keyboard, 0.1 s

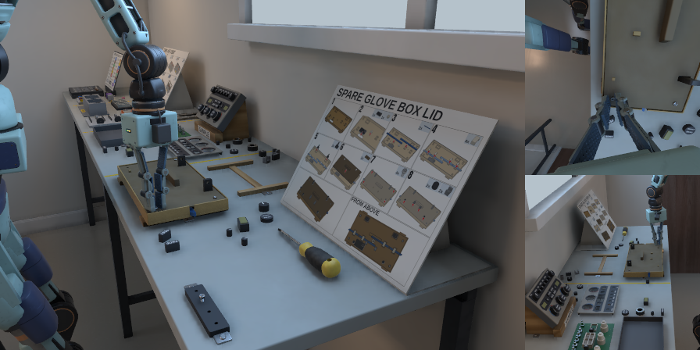R -229 365 893, -1 100 -6, 70 5 71, 13. Base. Camera 422, 0 33 94, 100 1 0

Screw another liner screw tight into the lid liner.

-
